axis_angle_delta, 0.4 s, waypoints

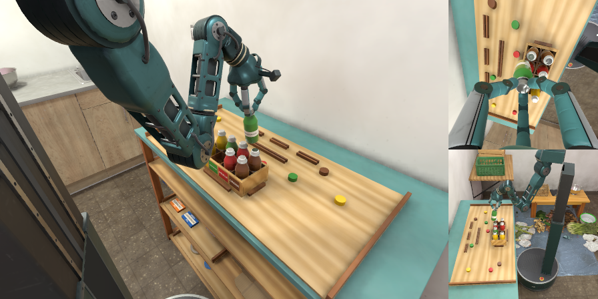R 409 219 276, 17 8 -98, -99 3 -17, 19, tips 0 -19 152, 15 9 152, -15 9 152. Base. Camera 102 -350 577, 30 77 -57, 92 -39 -4

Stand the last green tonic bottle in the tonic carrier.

position: -6.9 4.5 -2.1; rotation: 0.40 0.34 0.85 3.1; gripper: 0.4; thumb: 0.0 1.4 -0.7; index: -1.9 -1.0 -1.1; middle: 1.7 -1.1 -1.1
base: 0.0 0.0 0.0
